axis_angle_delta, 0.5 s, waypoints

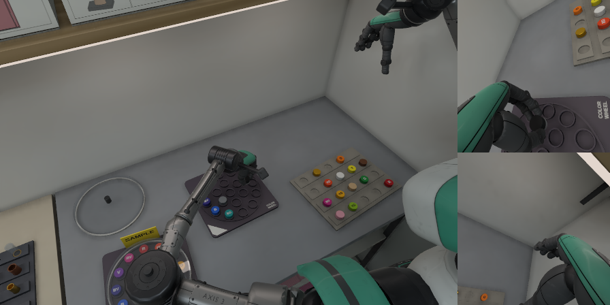R 570 -133 424, 0 0 -100, 100 0 0, 96, tips 15 -12 123, 21 106 124, 4 106 125, -13 107 122, -28 104 102. L 541 206 73, 0 0 -100, -74 67 0, 18, tips 15 -30 124, 24 -63 125, 6 -64 125, -10 -42 56, -22 -41 51. Base. Camera -14 377 821, 66 -14 -73, -24 -97 -3

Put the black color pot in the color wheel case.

right position: 0.0 0.0 0.0
left position: 1.0 8.6 -1.7; rotation: 0.49 0.29 -0.83 1.0; gripper: 0.4; thumb: 0.1 -1.5 -0.5; index: -0.1 0.7 -0.2; middle: 0.0 0.9 -0.3; ring: 0.0 0.0 0.0; little: 0.0 0.0 0.0
